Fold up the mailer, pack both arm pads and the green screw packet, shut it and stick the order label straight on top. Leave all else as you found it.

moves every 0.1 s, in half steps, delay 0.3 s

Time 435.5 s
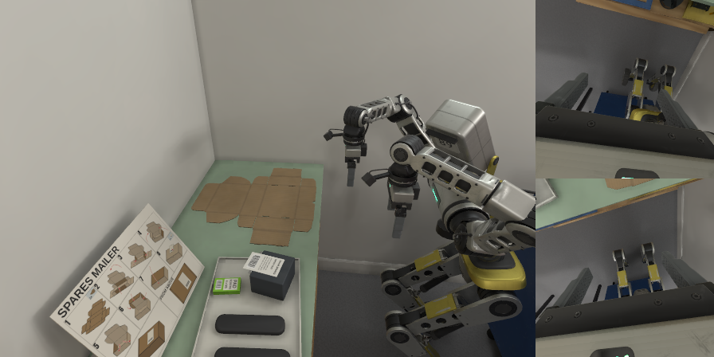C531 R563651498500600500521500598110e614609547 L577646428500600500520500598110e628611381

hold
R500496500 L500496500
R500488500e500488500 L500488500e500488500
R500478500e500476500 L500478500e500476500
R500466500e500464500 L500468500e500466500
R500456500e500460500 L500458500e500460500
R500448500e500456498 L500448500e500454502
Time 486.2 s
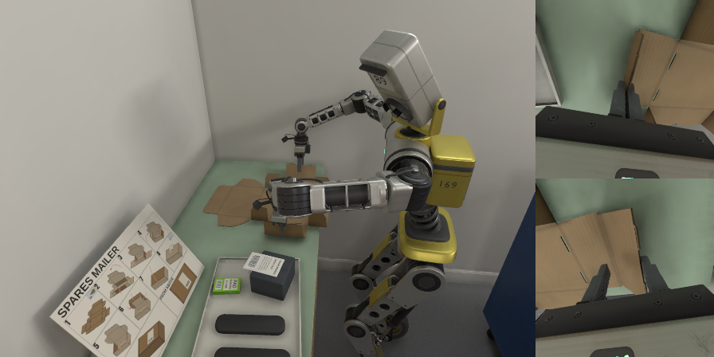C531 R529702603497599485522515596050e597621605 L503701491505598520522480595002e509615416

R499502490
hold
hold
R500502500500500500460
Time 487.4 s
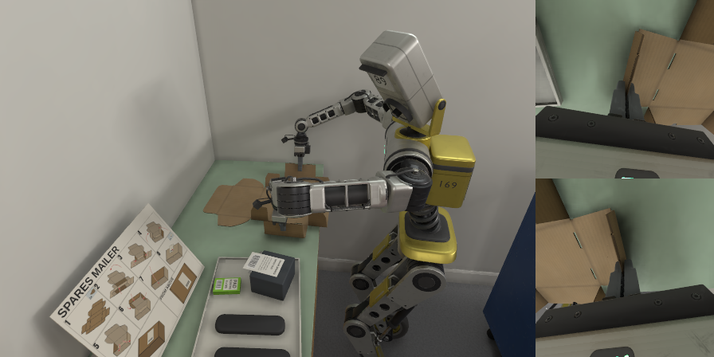C531 R528701600495598480522521595002e597620605 L503701492504598520522480595002e509615417

R497478494508500499500 L501478506494500503500
R499472490510500497500 L501470510490500503500e499472526
R498470486512500497500 L502468514488500503500
R496466480516500496500 L504466520484500504500
R493462473520500496500 L507464527480500504500
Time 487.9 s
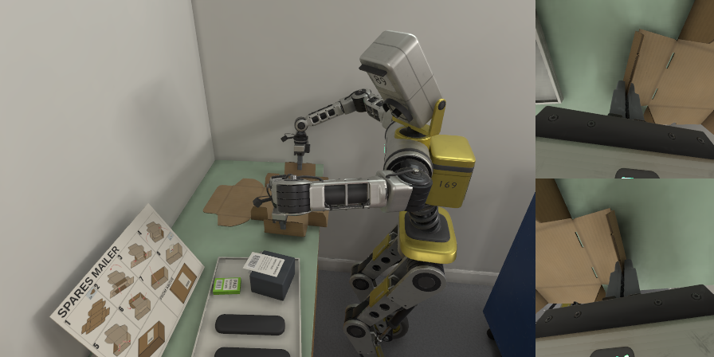C531 R528698599496599484522516596002e597618605 L503698492503599516522483596002e509612420

R492462465524500495500 L508462535476500505500
R489464459523500493500 L509462543475500507500
R486466453524498495500 L512466547475500507500
R488470449526498495500 L512470551475500507500
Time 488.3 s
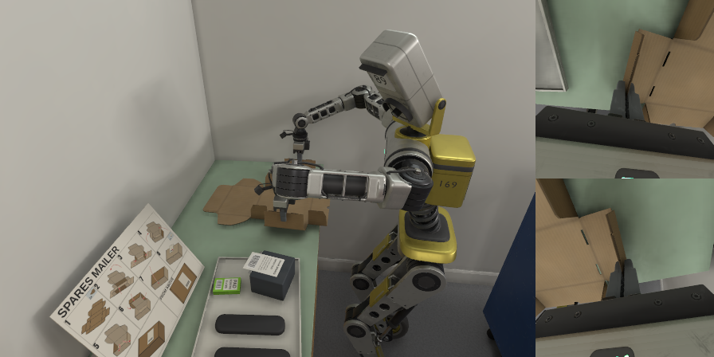C531 R527691595499600498523502597002e595613604 L504691497500600502522498597002e509606432

R488476445525500493500e442472471 L512476555475500507500
R487484443525500493500 L513482557477500507500
R488490447522498495500 L512490553479500507500e541508590
R489496459516498496500 L509494541484500504500
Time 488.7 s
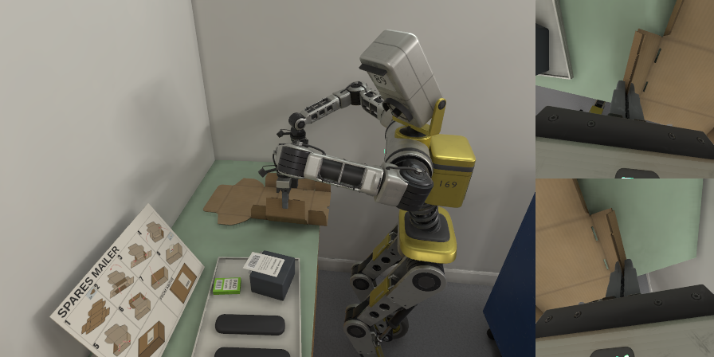C531 R525684586503599516522484596002e588610601 L506685505496599484522516596002e512604447

R500502498498500500500 L498500502502500500500
R509506539480500504500 L489508459520502496500
R515516561470500505500 L485514437528500495500
R515524561472500505500 L487518441526500495500
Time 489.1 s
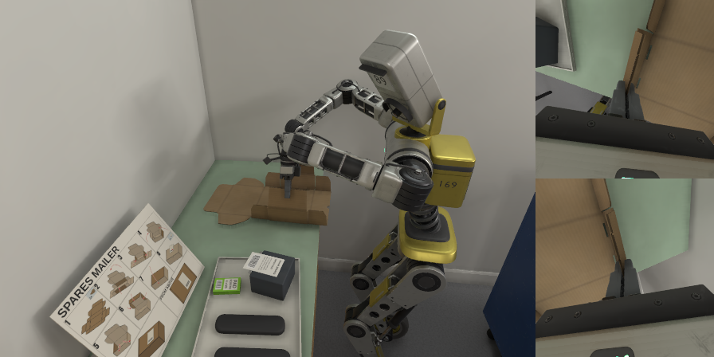C531 R522682576507594532521467592002e576606594 L509682516493594468521533592002e520606466

R510520537482500504500 L492514465516500496500
R504508514
L500500498
hold
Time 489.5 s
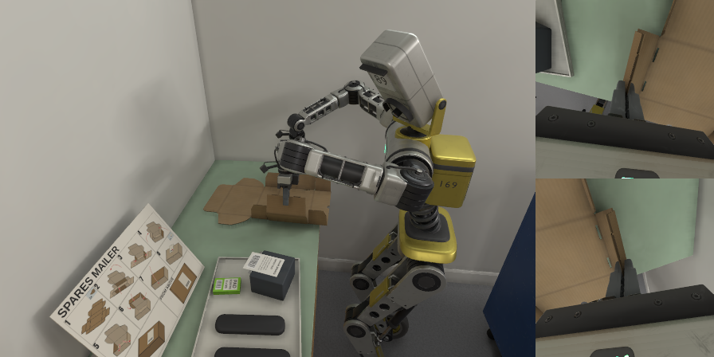C531 R525684586504599516522484596002e587609601 L506685505496599484522517596002e513604447

R500500500500500500540 L500500498500500498540
R500500500500500500540 L500498500500500498540
R500500500500500500540 L500498500500500500540e502492502
L502500500500500500540
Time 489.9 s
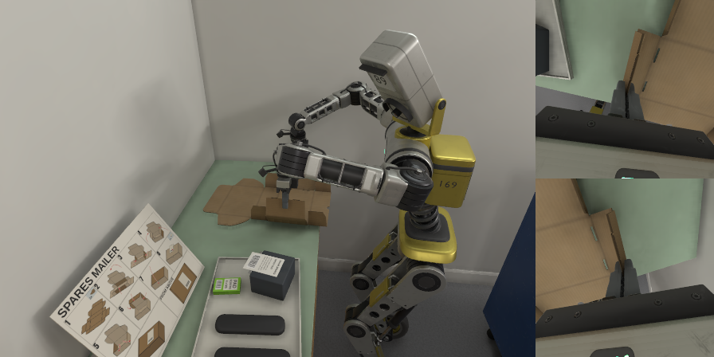C531 R525685587503599513522486597002e589610602 L506685504496599486522514596002e512604444

R502496500 L502496500500500500540
R510470499 L510470499500500500540
R518440496e525472505 L518440496500500500540
R521424493 L524424495500500500518
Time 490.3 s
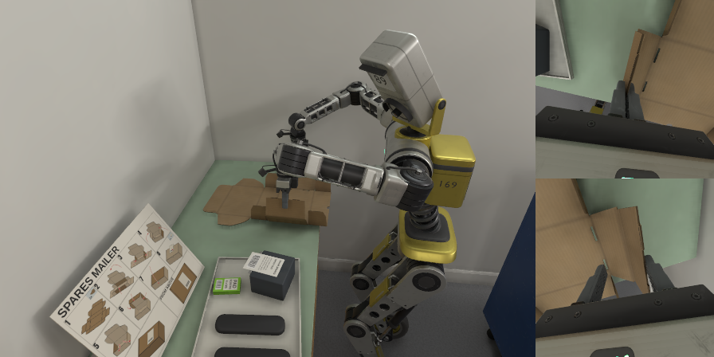C531 R525685587503599513522486597060e589610602 L506685504497599487522514597002e512603444

R522428495 L521430493
R514456498 L512458497
L504486500
L500500500
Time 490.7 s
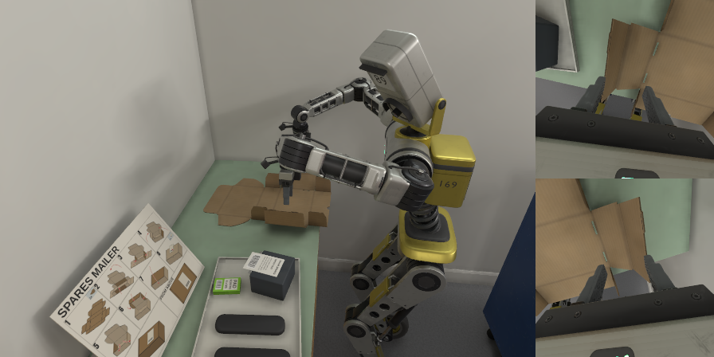C531 R528675587503599513522486597060e593606603 L509674503496599487522514597060e513597442

hold
R498502496500494500528 L506502501500504500500
R490502481498470498500 L532506514496528504500
R480504464496444496500 L560512531495554509500e516488547
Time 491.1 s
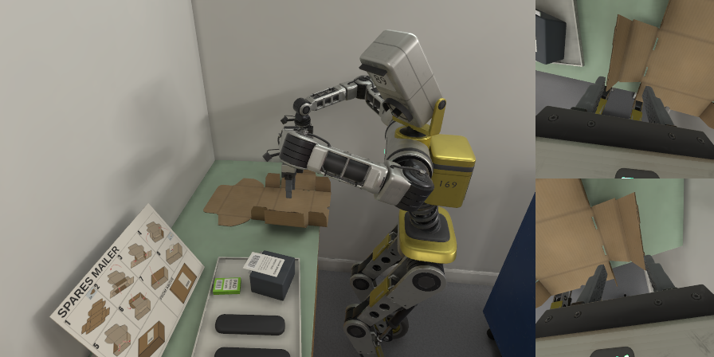C531 R530669587503599513522487597060e596604603 L511669503497599487522514596060e514594441

R477506456496432496500 L573514540493568511500e521488558
R477506454494430497500 L575514540493570511500e523492560
R477508454494432497500 L573516540493570509500e525496559
R475508459494432497500 L571520542495570509500
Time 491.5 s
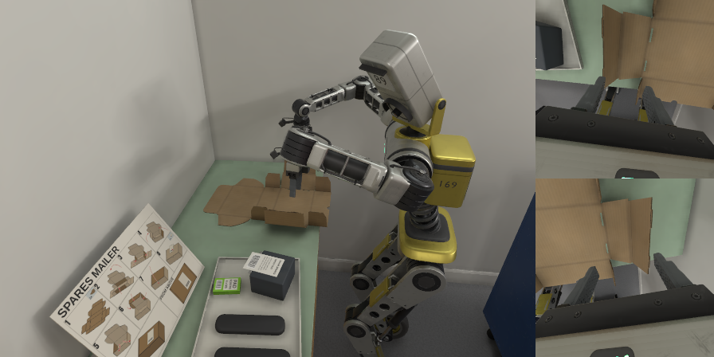C531 R528670583502599512501488599088e593604602 L517670506491599486541517590060e515593445

R477514462494430497500 L566530545495568511500
R480522468494430497500e475504489 L560540545495568511500
R481530472494430497500 L554548548493568509500
R481534478494430497500 L552550550493570509500e529538559
